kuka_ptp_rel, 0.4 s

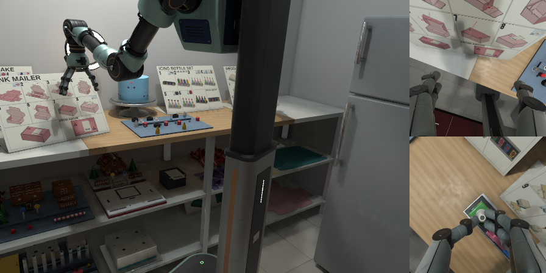R joints 8 65 36 84 -72 6, 354 -752 136, 24 12 -96, 49 -87 2, 8, tips 0 -6 144, 12 20 148, -12 19 146. L joints 38 -6 78 -5 -115 91, 590 195 220, 0 0 -100, 0 -100 0, 126, tips 0 75 145, 12 -74 147, -12 -74 147. Torso joints 891. Base. Camera -547 890 466, 55 -77 -32, -80 -60 6

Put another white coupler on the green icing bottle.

R: PTP_REL {A1 1.21, A2 -0.51, A3 -1.12, A4 -0.99, A5 -0.16, A6 -0.66}
R: GRIP(0.0)
